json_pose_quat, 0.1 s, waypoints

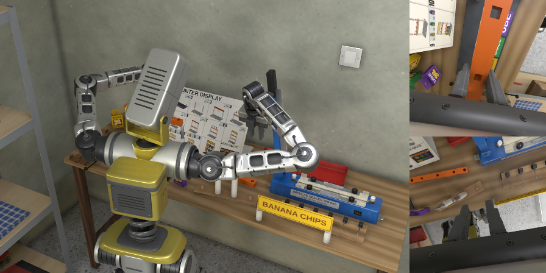R 304 -321 346, 25 -7 -97, -26 -97 0, 27. L 523 184 232, -1 0 -100, -98 21 1, 25. Base. Camera -1172 -539 1294, 81 23 -54, 27 -96 0
{"right": {"position": [0.304, -0.321, 0.346], "rotation": [0.018, 0.983, -0.129, 0.128], "gripper": 0.027}, "left": {"position": [0.523, 0.184, 0.232], "rotation": [0.001, 0.627, -0.779, -0.004], "gripper": 0.025}, "base": [0.000, 0.000, 0.000]}

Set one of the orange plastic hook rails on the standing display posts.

{"left": {"position": [0.549, 0.178, 0.218], "rotation": [0.000, 0.625, -0.781, -0.003], "gripper": 0.000}, "base": [0.000, 0.000, -0.001]}
